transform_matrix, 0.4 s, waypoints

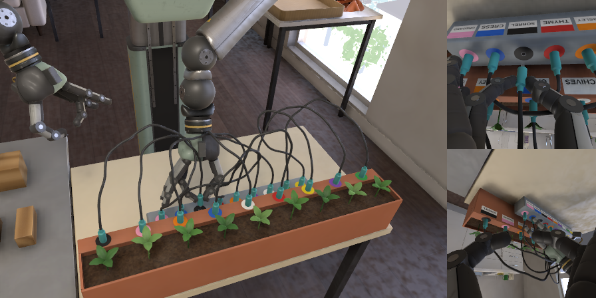R 507 -328 244, 34 34 -88, -71 70 0, 24, tips 0 -22 129, 23 101 131, 0 20 131, -23 102 129. L 645 -89 108, 48 -11 -87, 19 98 -2, 7, tips 0 12 144, 23 -82 144, 0 -12 146, -23 -80 144. Base. Camera 1162 -278 711, -70 32 -64, 36 93 7
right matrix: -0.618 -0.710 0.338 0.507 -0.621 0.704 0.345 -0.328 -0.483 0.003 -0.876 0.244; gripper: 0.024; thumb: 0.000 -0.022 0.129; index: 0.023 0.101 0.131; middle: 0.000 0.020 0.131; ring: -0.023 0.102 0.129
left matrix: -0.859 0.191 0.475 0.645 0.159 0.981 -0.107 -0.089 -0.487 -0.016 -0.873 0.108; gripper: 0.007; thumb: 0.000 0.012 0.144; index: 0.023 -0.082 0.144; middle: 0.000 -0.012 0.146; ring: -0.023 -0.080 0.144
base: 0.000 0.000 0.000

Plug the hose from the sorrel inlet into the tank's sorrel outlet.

right matrix: -0.618 -0.710 0.338 0.507 -0.620 0.704 0.346 -0.328 -0.483 0.004 -0.875 0.244; index: 0.023 0.103 0.129; ring: -0.023 0.102 0.130
left matrix: -0.842 0.193 0.504 0.641 0.133 0.979 -0.153 -0.086 -0.523 -0.062 -0.850 0.097; gripper: 0.000; thumb: 0.000 -0.014 0.128; middle: 0.000 0.028 0.118; ring: -0.023 -0.079 0.145
